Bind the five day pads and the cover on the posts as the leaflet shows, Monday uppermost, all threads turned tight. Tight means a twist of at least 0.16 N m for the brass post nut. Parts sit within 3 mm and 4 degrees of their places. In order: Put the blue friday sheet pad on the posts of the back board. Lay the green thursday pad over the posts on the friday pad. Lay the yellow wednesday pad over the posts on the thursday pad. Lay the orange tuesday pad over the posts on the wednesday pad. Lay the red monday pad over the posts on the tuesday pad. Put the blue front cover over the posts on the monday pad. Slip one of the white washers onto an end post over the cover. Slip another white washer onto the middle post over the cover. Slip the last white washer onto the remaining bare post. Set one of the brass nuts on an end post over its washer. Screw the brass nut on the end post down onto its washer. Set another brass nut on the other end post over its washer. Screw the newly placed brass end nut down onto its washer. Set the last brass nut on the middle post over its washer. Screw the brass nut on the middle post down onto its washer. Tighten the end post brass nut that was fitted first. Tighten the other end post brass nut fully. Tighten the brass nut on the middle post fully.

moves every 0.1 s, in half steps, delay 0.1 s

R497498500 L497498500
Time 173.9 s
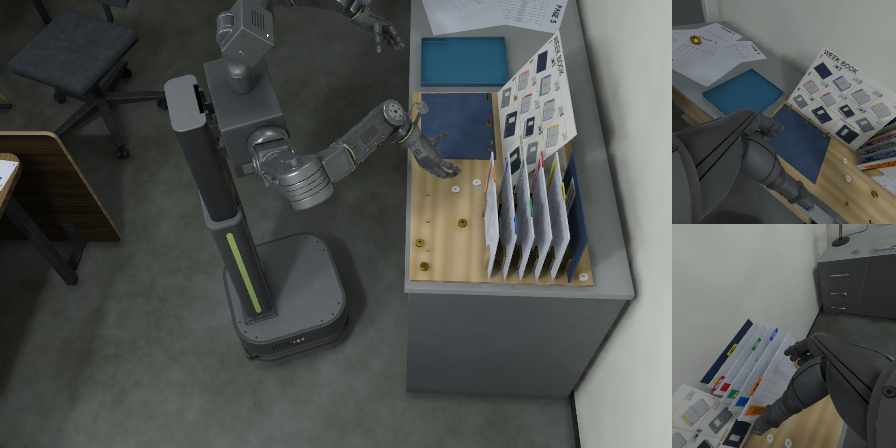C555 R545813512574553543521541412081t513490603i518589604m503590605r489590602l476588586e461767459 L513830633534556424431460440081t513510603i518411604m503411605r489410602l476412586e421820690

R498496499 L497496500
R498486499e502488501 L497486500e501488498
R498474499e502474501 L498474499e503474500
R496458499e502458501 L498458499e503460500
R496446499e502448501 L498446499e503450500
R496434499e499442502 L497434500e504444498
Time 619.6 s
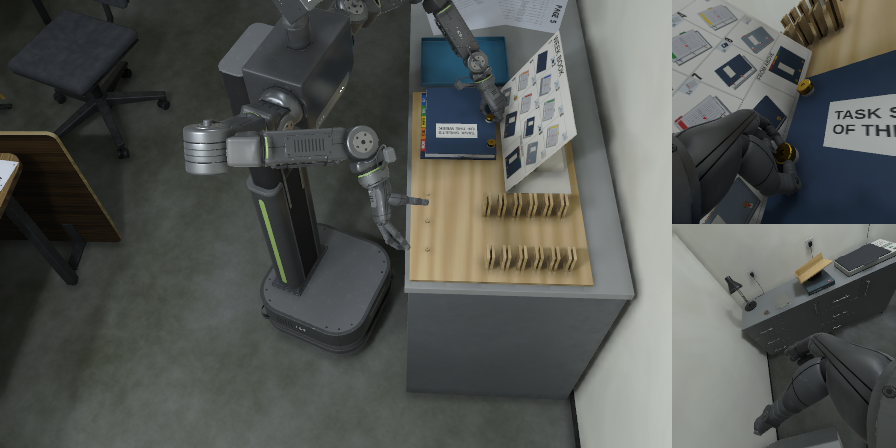C555 R517777436583553481456541420081t513490603i518589604m503590605r489590602l476588586e418732455 L592895615500600499435501576011t514478590i515445591m506464562r491466555l482467549e536797660

Lt501482492i503517491m500500497r500500498l501500498
Lt502482492m500500497r500500498
Lr500500498l500500498
Li503518490m500500497r500500498l500500498
L497498500500506500500
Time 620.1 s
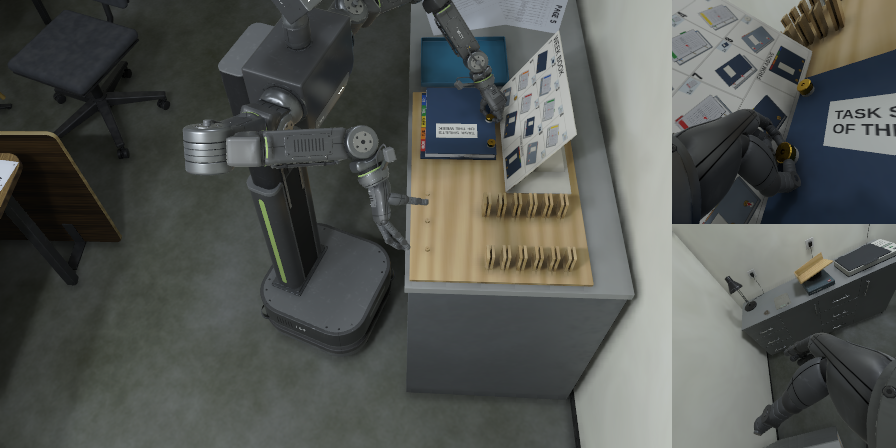C555 R517777436583553481456541420081t513490603i518589604m503590605r489590602l476588586e418732455 L592895615500600499435501576010t515477591i515445591m506464557r491466552l483467546e536797661

L497498500500514500500m500500498r500500498l500499498
L497498500500520500500
L496498499500524500500t501482491m500499498r500499498
L496498499500526500500
L496498499501526498500
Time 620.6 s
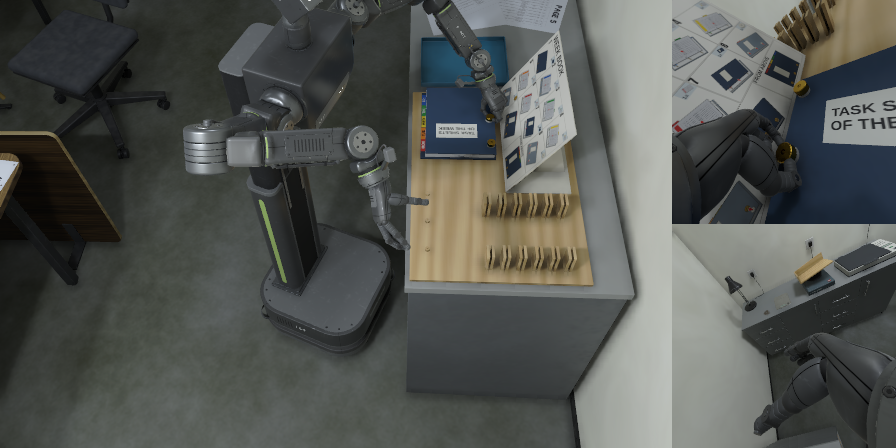C555 R517777436583553481456541420081t513490603i518589604m503590605r489590602l476588586e418732455 L592895615500600499442500582010t516477591i515445592m506463554r492466549l482466544e535798661

L496498499500526500500r500499499l500499499
L496498499500528500500
L496500499500524500500
hold
hold
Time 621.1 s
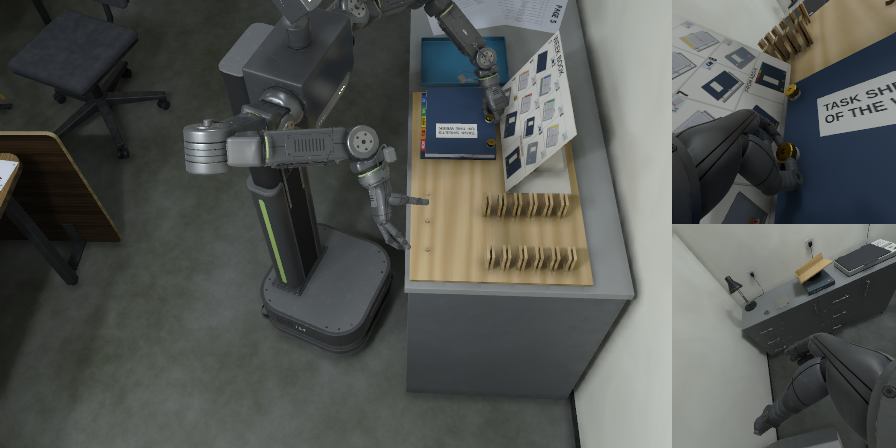C555 R517777436583553481456541420081t513490603i518589604m503590605r489590602l476588586e418732455 L593895615500600499458500591011t517477591i514445592m506463553r492465548l482465543e536801659

hold
hold
L497498500500500500500
Lt497482491i504518489m500499500r500499499
hold
hold
L497498500500500500500
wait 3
Lt498483492
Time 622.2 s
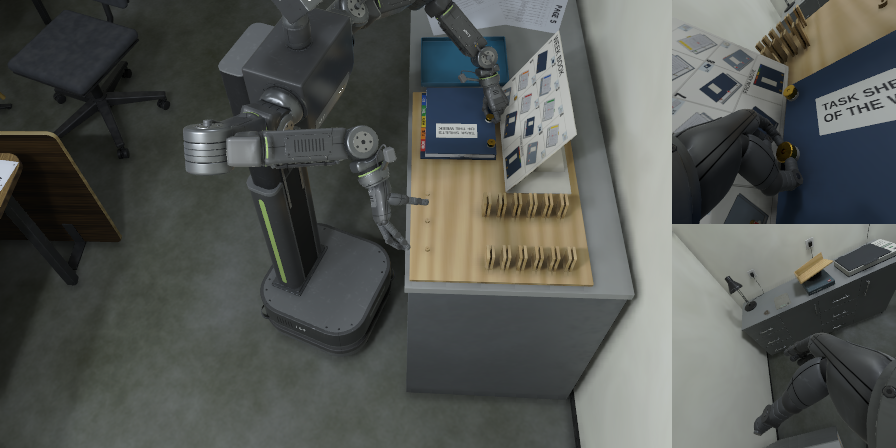C555 R517777436583553481456541420081t513490603i518589604m503590605r489590602l476588586e418732455 L593895615500600499459500591011t517477591i514445592m506462553r492464547l482465543e536801659

Lt498492497i502509496
Lt500501500i500501500
Li500499500
Lt500502500i500498500
Lt500502500i500498499
Lt500503500i500498499
Lt499502500
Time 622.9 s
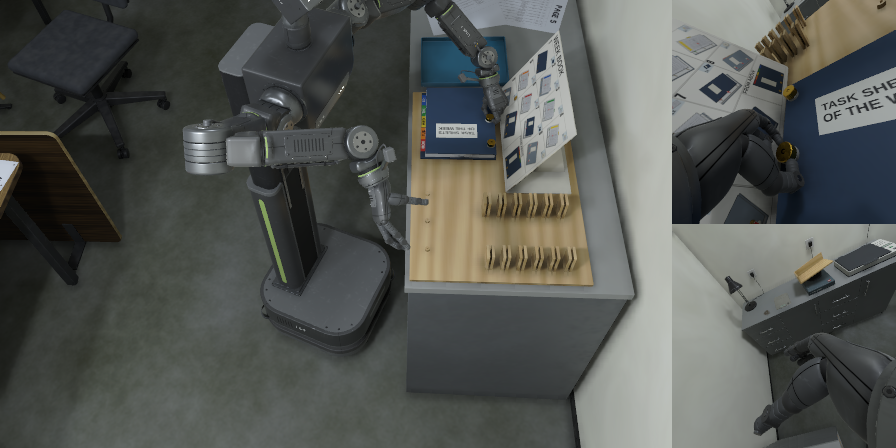C555 R517777436583553481456541420081t513490603i518589604m503590605r489590602l476588586e418732455 L592895615500600499460500592015t518480591i514442592m506462553r492464547l482465543e536801659

Li500499500
Lt498500500m500501504r500502502l501502502
Lm500502506r500501503l500502505
Lt498499499m500502506r500502506l500500504
Lm500500505r500500504l500500502
Lm500500504r500500502l500500501
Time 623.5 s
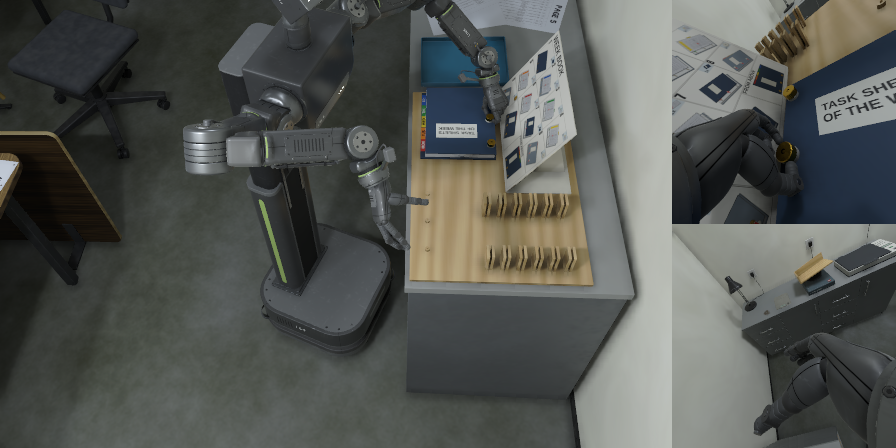C555 R517777436583553481456541420081t513490603i518589604m503590605r489590602l476588586e418732455 L592895615500600499460500592016t516481591i514441591m506464558r492465550l482467547e536801659

Lt499500500r500500502l500500501
L498494499t499503500i500496500
L496478499501502498500t498509501i498491500l500500501
L495460504r500500502l500500501
L494438518501502496500t499506500i499495500
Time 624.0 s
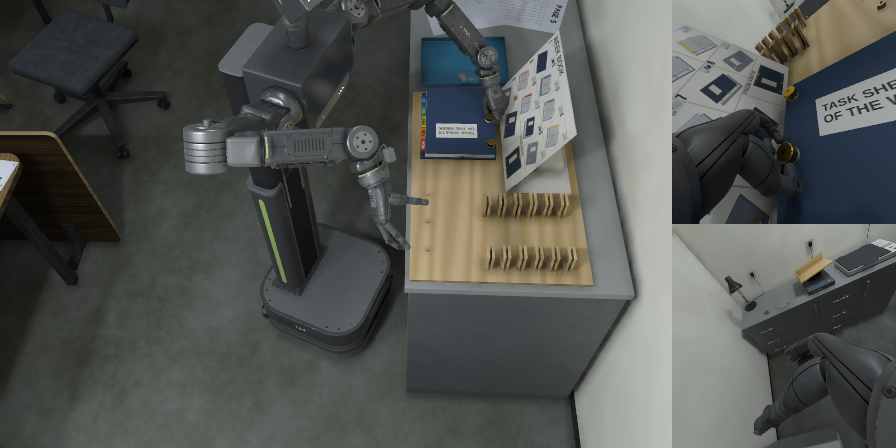C555 R517777436583553481456541420081t513490603i518589604m503590605r489590602l476588586e418732455 L592894615500600500460500592021t514484590i514437592m506464562r492466554l482466548e536800660

L492426539501500493500l501500501
L490426571501500486500l501501501
L490434598500500480500
L488440617500500477500
L487442621501500476500
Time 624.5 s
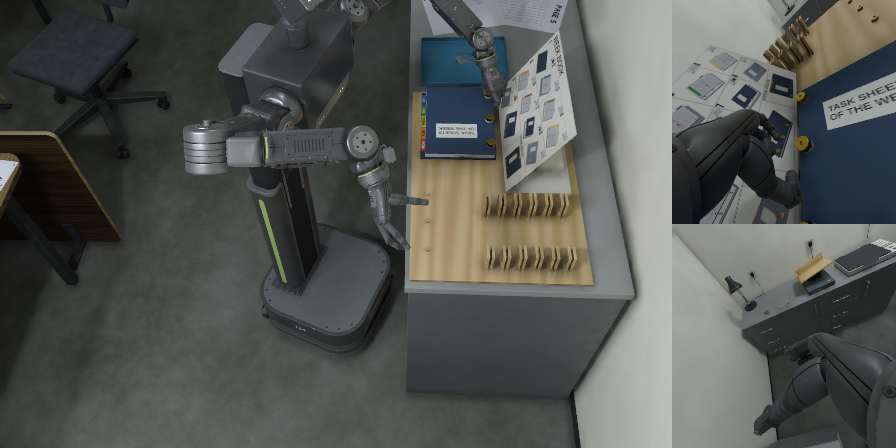C555 R517777436583553481456541420081t513490603i518589604m503590605r489590602l476588586e418732455 L591881625507600501461502592029t513489591i513432592m506464562r492466556l482467550e528790668

L487444624501500476500
L488444623501500476500
L487446621501500476500
L487448614501500476500
L490456598502500478500
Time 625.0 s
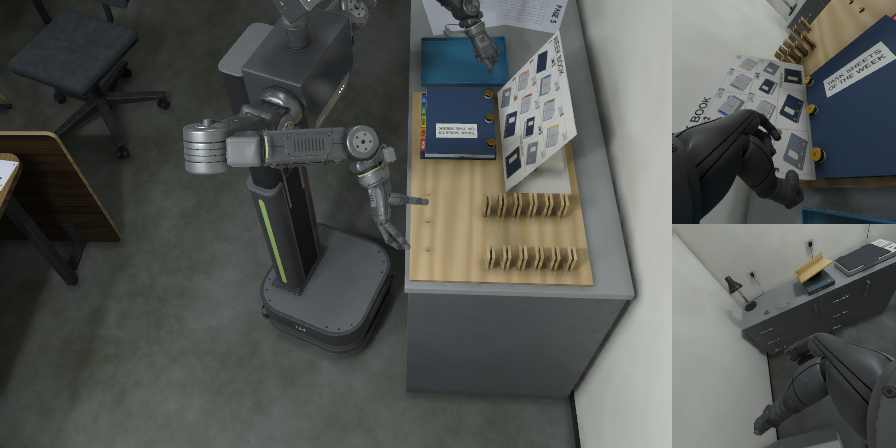C555 R517777436583553481456541420081t513490603i518589604m503590605r489590602l476588586e419732455 L590869650524597501462509592029t513489591i513432592m506464562r492466556l482467550e517780676

L491464574502500484500
L496478545
hold
L498496506
hold
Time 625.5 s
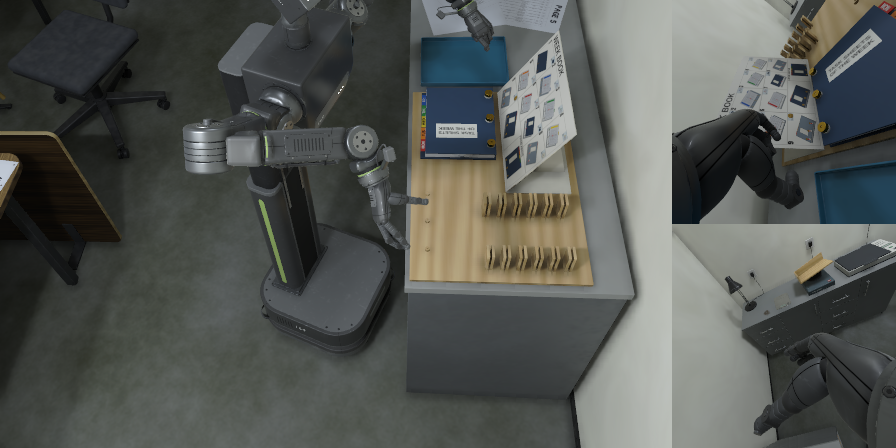C555 R517777436583553481456541420081t513490603i518589604m503590605r489590602l476588586e419732455 L589863665534594502463512592029t513489591i513432592m506464562r492466556l482467550e512776679

hold
hold
hold
hold
L497498498
hold
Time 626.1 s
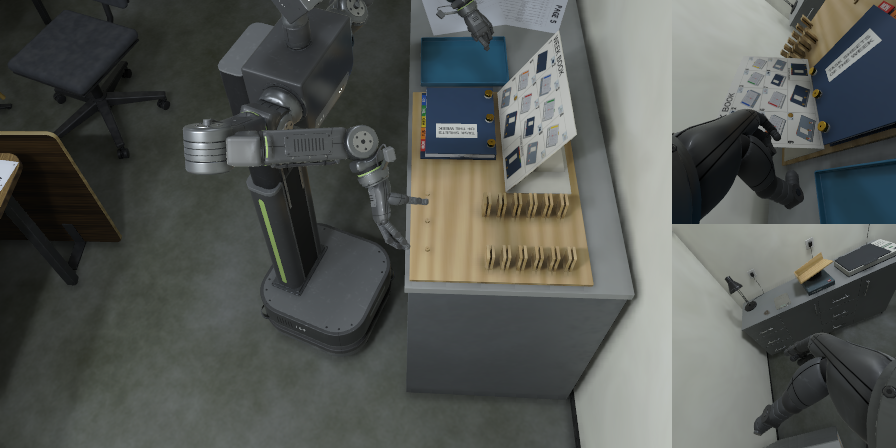C555 R517777436583553481456541420081t513490603i518589604m503590605r489590602l476588586e419732455 L589862665534594502463512592029t513489591i513432592m506464562r492466556l482467550e511776679

hold
hold
hold
hold
hold
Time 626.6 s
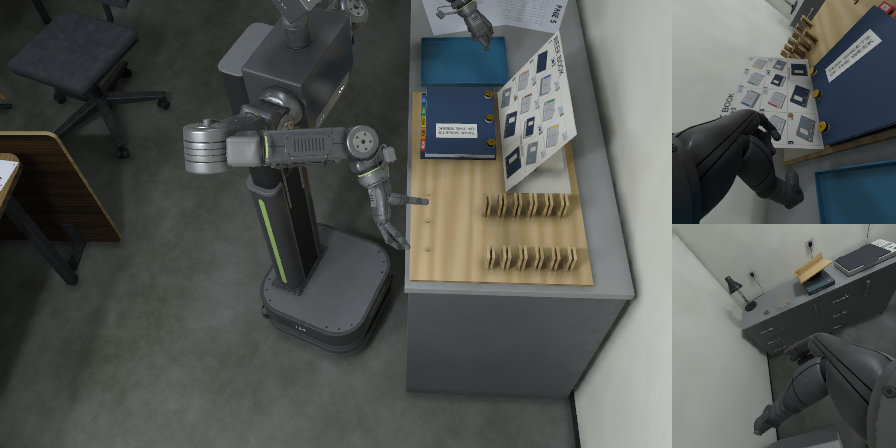C555 R517777436583553481456541420081t513490603i518589604m503590605r489590602l476588586e419732455 L589862665534594502463512592029t513489591i513432592m506464562r492466556l482467550e511776679

hold
hold
hold
hold
hold
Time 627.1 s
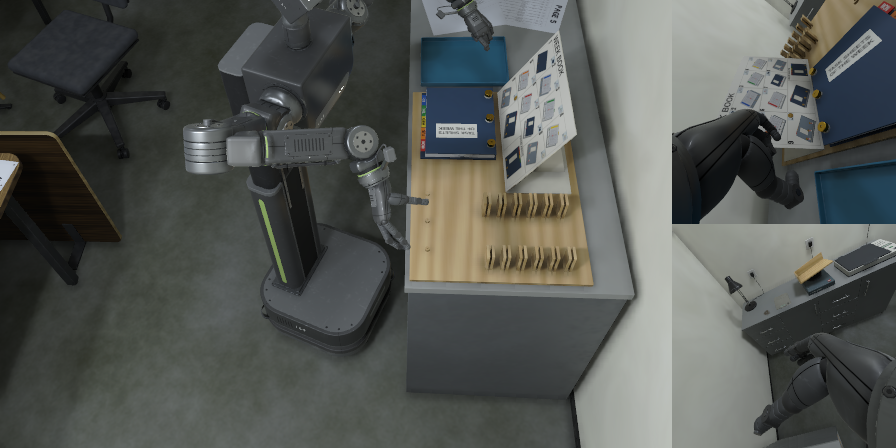C555 R517777436583553481456541420081t513490603i518589604m503590605r489590602l476588586e419732455 L589862665534594502463512592029t513489591i513432592m506464562r492466556l482467550e511776679

done
